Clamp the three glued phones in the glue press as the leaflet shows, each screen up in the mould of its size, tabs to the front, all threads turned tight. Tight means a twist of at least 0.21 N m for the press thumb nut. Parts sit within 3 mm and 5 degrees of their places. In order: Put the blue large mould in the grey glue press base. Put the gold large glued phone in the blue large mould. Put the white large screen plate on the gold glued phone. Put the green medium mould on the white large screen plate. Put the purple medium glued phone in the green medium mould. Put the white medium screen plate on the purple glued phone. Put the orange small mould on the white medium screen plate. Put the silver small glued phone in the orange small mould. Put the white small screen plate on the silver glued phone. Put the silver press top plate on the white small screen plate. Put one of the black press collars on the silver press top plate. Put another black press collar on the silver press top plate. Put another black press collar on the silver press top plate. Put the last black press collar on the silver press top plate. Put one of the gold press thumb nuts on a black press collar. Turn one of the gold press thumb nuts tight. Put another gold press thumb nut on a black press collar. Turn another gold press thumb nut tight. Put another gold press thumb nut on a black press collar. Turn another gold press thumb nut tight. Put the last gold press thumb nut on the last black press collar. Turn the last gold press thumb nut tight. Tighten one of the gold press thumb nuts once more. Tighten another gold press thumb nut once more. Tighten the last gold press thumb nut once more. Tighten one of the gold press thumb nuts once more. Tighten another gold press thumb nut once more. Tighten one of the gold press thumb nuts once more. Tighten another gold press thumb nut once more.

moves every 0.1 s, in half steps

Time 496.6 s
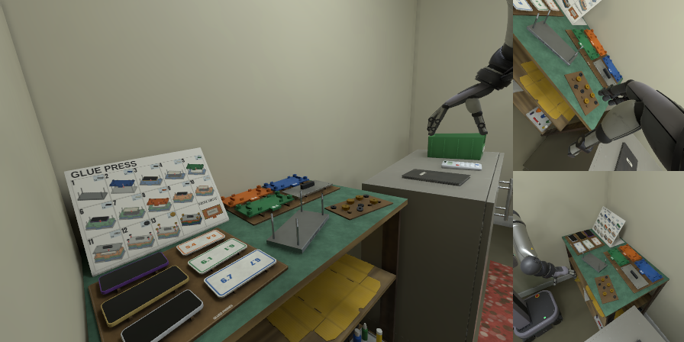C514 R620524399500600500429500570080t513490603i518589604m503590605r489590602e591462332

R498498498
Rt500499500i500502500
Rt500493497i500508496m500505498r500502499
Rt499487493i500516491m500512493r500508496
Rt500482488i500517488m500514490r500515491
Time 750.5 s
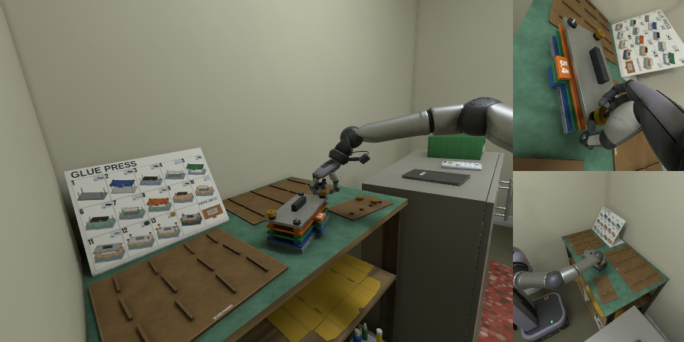C514 R544570429500600500400500493018t514518590i514561591m505536562r492534556e628516393

R476502544
R466502510
R473498460
R495496440
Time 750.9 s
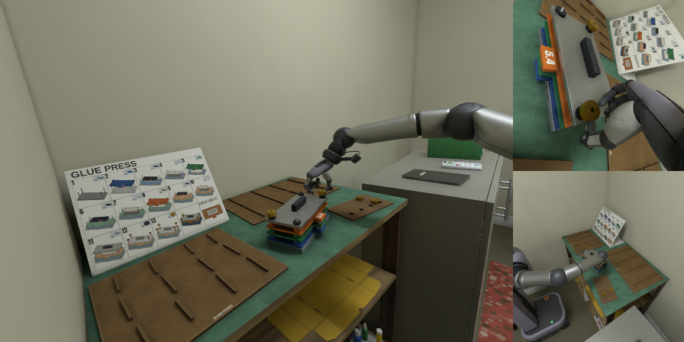C514 R540570434501600500400501493018t512517591i514561591m505536562r492534556e622517394

R524496449
R532496481
R525498531
R504500556
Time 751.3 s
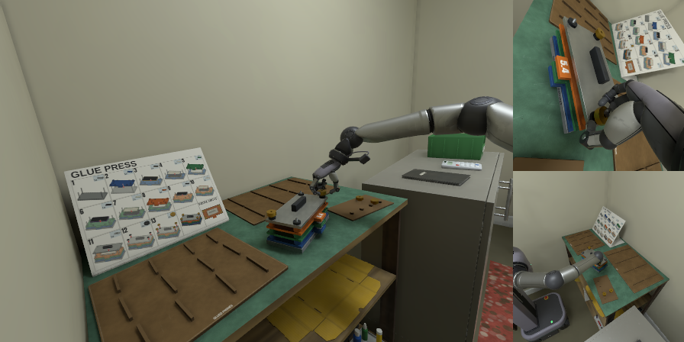C514 R544570430500600500400500493018t514518590i514562592m505536562r492534556e628516393

R476500544
R464500510
R472498462
R497498440e531486496
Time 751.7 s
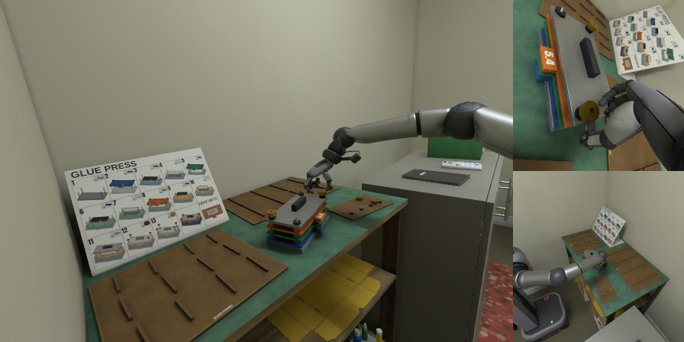C514 R540570434501600500400501493018t512517591i514561591m505536562r492534556e622517394

R524498449
R530498481
R523498531
R504500556
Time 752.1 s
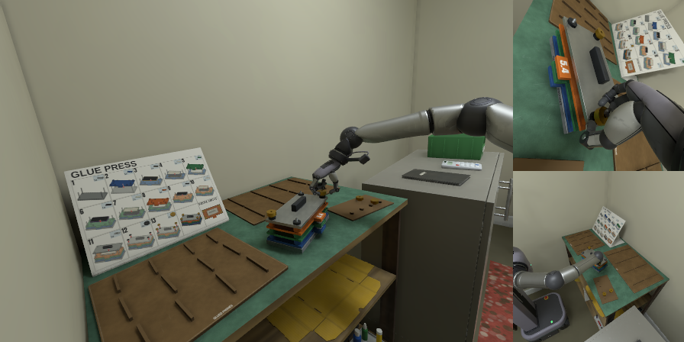C514 R544570430500600500400500493018t514518590i514562592m505536562r492534556e628516393

R476500544
R466500510
R473498460
R497496440
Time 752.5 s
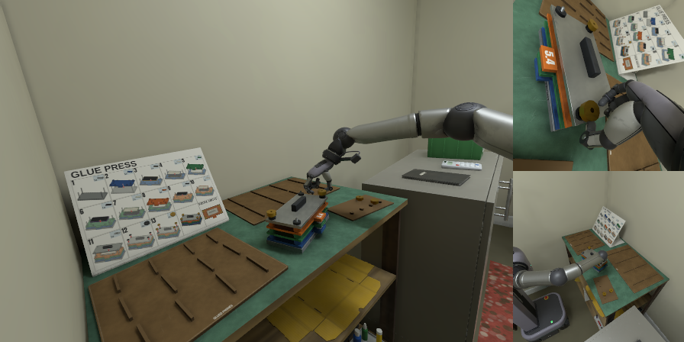C514 R540571434501600500400501493018t512517591i514561591m505536562r492534556e622517394

R524496449
R532496481
R524498533
R507500550
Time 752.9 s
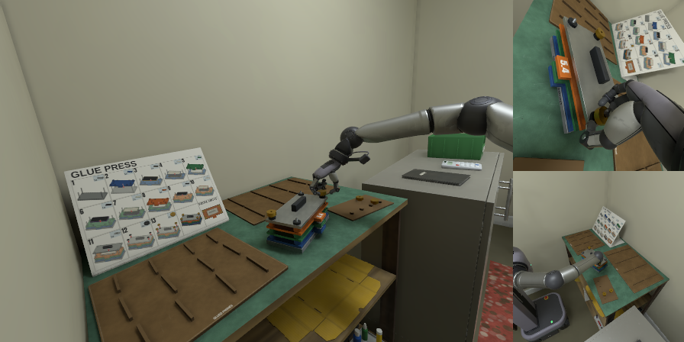C514 R544570430500600500400500493018t514518590i514562592m505536562r492534556e628516393

R489500526
R485500493
hold
hold
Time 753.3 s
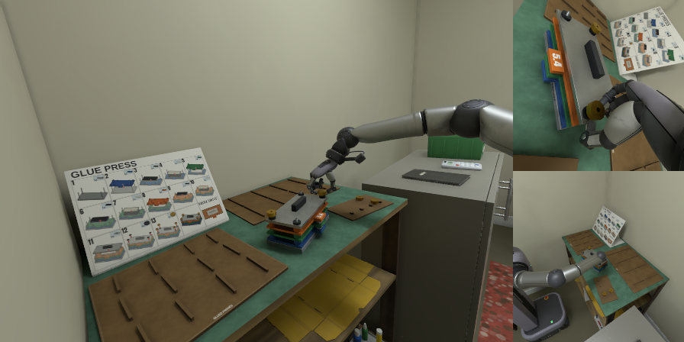C514 R542570432500600500400500493018t514518590i514561591m505536562r492534556e625516394

hold
R498500498
hold
R502498502
R509498518
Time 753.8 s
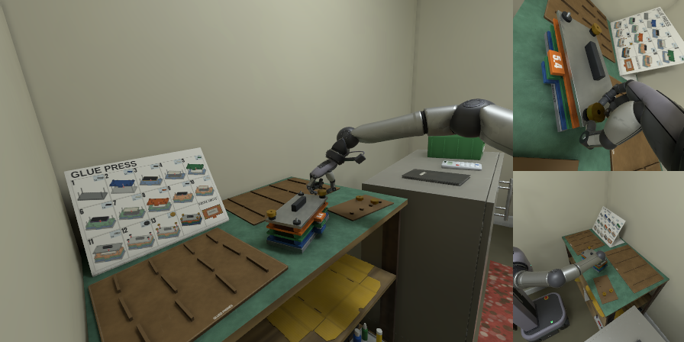C514 R542570432500600500400500493018t514518590i514561591m505536562r492534556e625516394

R507498526
R487500518
R469498494
R473498458
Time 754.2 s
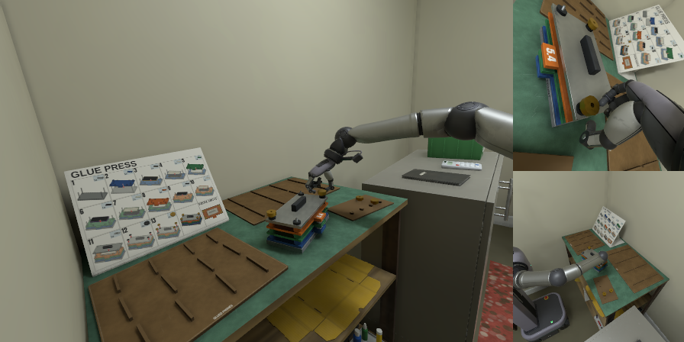C514 R541570435500600500400500493018t514518590i514561591m505536562r492534556e621518394

R497498440e534486494
R524498449
R530498479
R523498531
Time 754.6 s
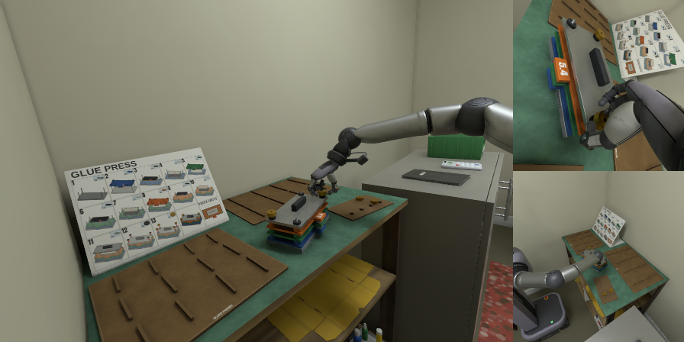C514 R543570428500600500400500493018t514518590i514561591m505536562r492534556e627516393

R504500556
R476500544
R466500510
R473498460
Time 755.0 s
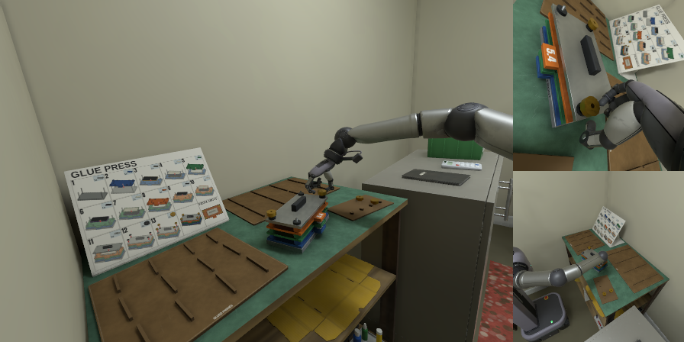C514 R541571435501600500400501493018t514518590i514561591m505536562r492534556e621518394

R497496440
R524496449
R530496481
R523498531
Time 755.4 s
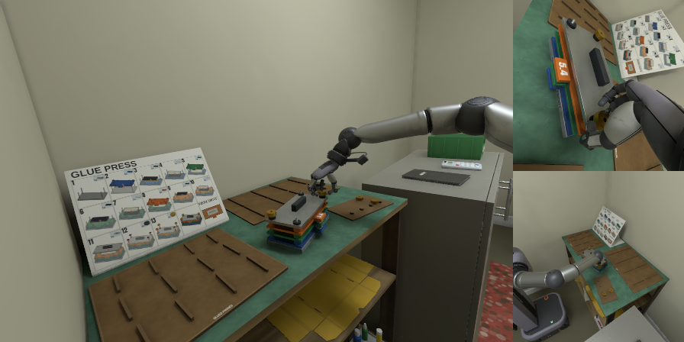C514 R543570428500600500400500493018t514518590i514561591m505536562r492534556e627515393

R504500556
R476500544
R466500508
R473498460
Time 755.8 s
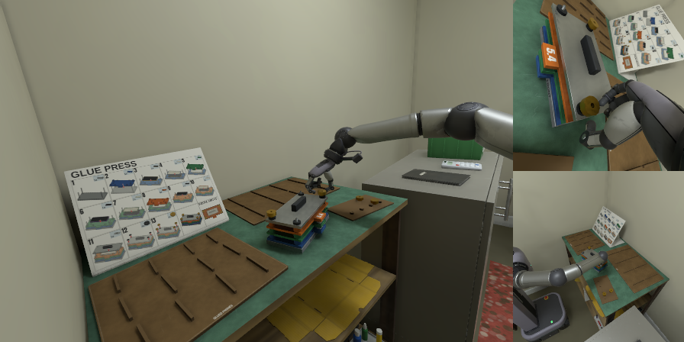C514 R541571435500600500400500493018t514518590i514561591m505536562r492534556e621518394

R497498440
R524498449
R530498481
R523498531
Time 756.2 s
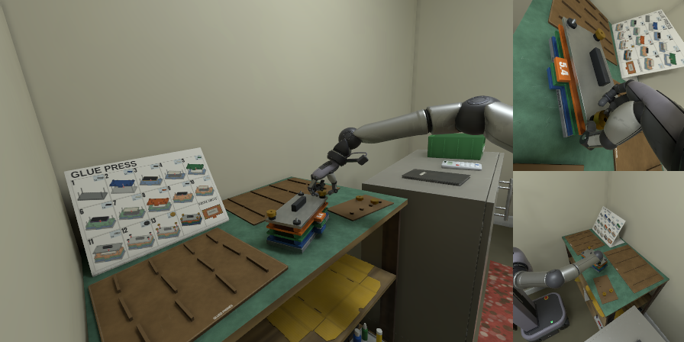C514 R543570428500600500400500493018t514518590i514561591m505536562r492534556e627515393

R504500556
R476500544
R464500508
R473498460e500494498
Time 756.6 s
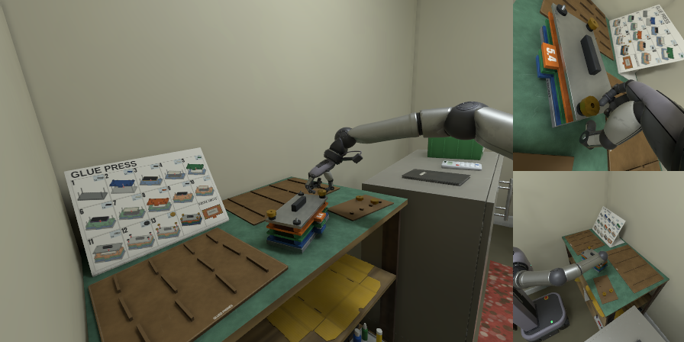C514 R541571435500600500400500493018t514518590i514561591m505536562r492534556e621517394

R497498440
R524496449
R530498481
R523498531
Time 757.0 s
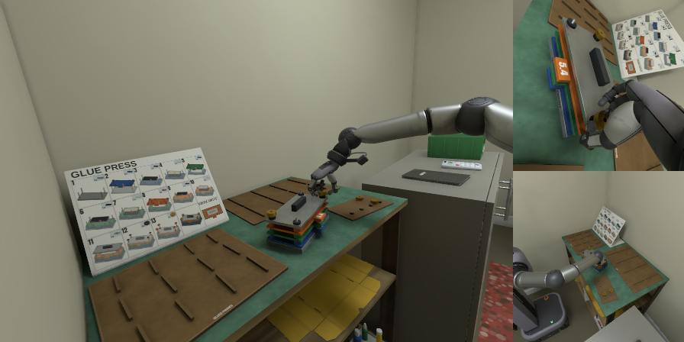C514 R543570428500600500400500493018t514518590i514561591m505536562r492534556e627516393

R504500556
R476500544
R464500508
R473498460
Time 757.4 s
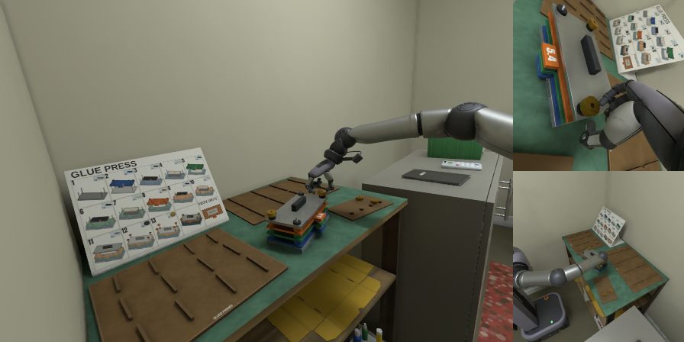C514 R541571435500600500400500493018t514518590i514561591m505536562r492534556e621518394

R497496440
R524496449
R530498481
R523498531
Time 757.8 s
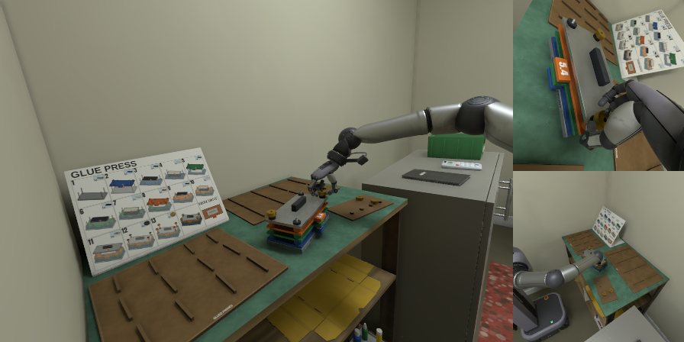C514 R543571428500600500400500493018t514518590i514561591m505536562r492534556e627515393

R504500556
R476500544
R466500508
R473498460
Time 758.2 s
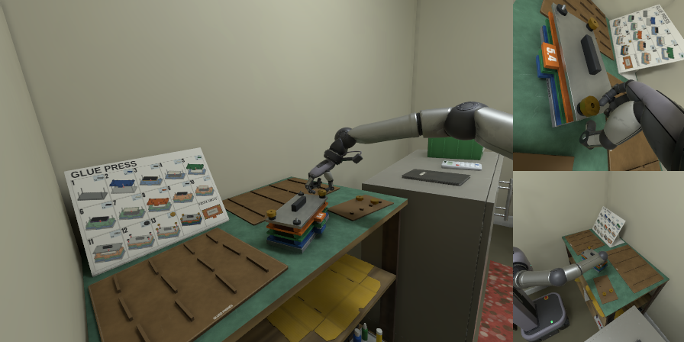C514 R541571435500600500400500493018t514518590i514561591m505536562r492534556e621518394

R497496440
R524496449
R530498481
R523500531
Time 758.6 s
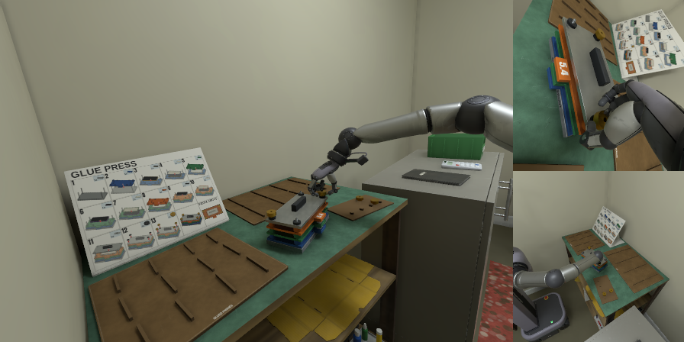C514 R543571428500600500400500493018t514518590i514561591m505536562r492534556e627515393

R504500556
R476500544
R464500508e462514505
R473498460
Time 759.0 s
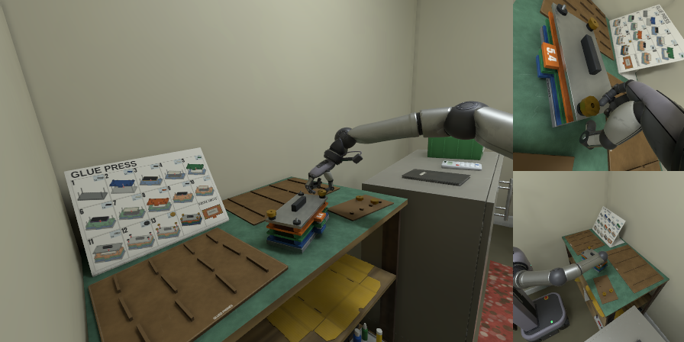C514 R542571435500600500400500493018t514518590i514561591m505536562r492534556e621518394

R497496440
R524496449
R530496481
R525498531
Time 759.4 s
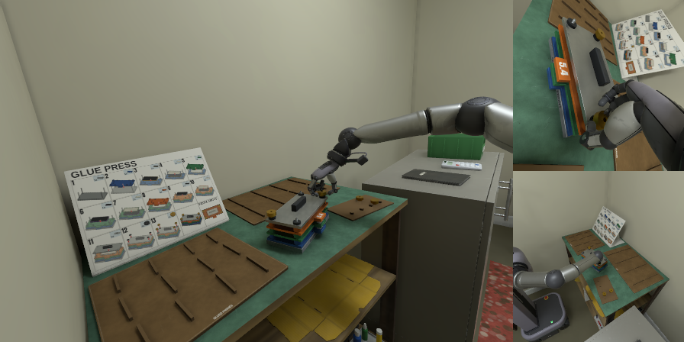C514 R542571428500600500400500493018t513518591i514561591m505536562r492534556e627515393

R504500556
R476500544
R464500508
R473498460
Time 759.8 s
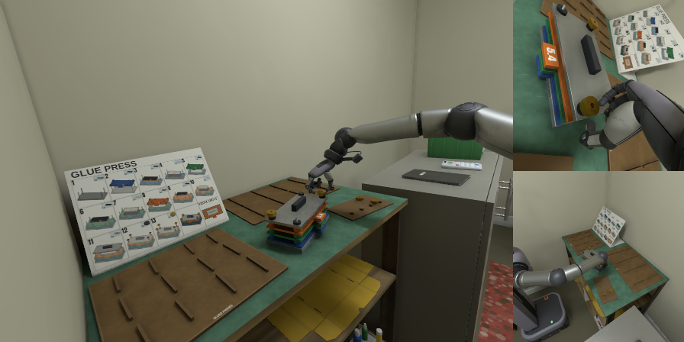C514 R542571436500600500400500493018t514518590i514561592m505536562r492534556e621518394

R497498440
R524496449
R530498481
R523498531
